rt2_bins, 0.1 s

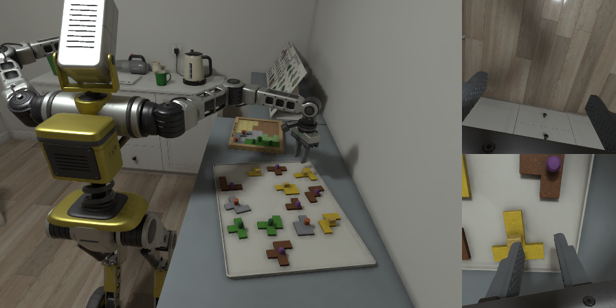R 222 -674 70, 0 0 -100, 88 47 0, 34. L 469 254 195, 0 0 -100, 0 100 0, 110. Base. Camera -693 -462 644, 84 5 -54, 9 -99 4

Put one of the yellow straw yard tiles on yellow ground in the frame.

0 122 124 125 128 128 121 175 128 128 128 128 128 128 0 128 128 128
